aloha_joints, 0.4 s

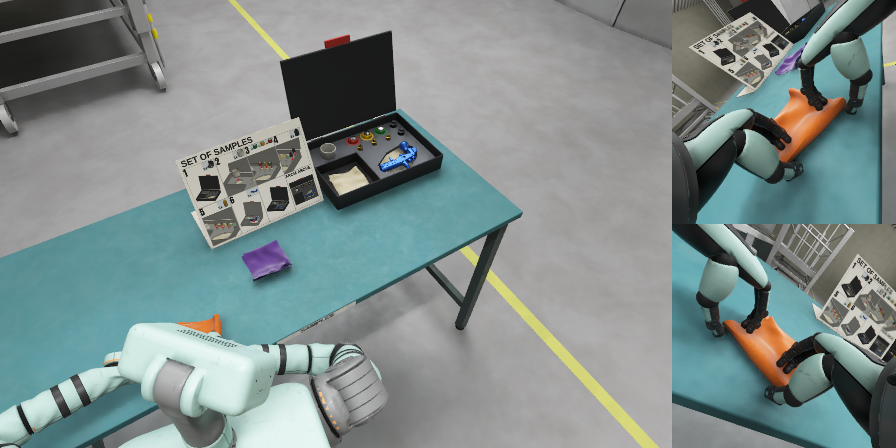R joints 34 19 -59 114 30 -107 112, 404 13 17, 11 19 -98, 99 -5 10, 29, tips 12 19 104, 18 60 105, 3 60 105. L joints 48 56 -69 117 43 -50 73, 429 99 18, -1 -22 -98, -87 48 -10, 29, tips 12 -19 104, 18 -60 105, 3 -60 105. Torso joints 285. Base. Camera -248 -93 1180, 62 -24 -75, -36 -93 0
[0.831, 0.982, -1.202, 2.043, 0.750, -0.875, 1.280, 0.36, 0.012, -0.019, 0.104, 0.018, -0.060, 0.105, 0.003, -0.060, 0.105, 0.601, 0.336, -1.029, 1.983, 0.531, -1.859, 1.957, 0.36, 0.012, 0.019, 0.104, 0.018, 0.060, 0.105, 0.003, 0.060, 0.105, 0.285, 0.000, 0.000, 0.000]

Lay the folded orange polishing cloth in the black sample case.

[0.827, 0.978, -1.202, 2.038, 0.745, -0.872, 1.279, 0.36, 0.012, -0.019, 0.104, 0.018, -0.060, 0.105, 0.003, -0.060, 0.105, 0.600, 0.339, -1.030, 1.981, 0.529, -1.853, 1.956, 0.36, 0.012, 0.018, 0.104, 0.018, 0.060, 0.105, 0.003, 0.060, 0.105, 0.285, 0.000, 0.000, 0.000]
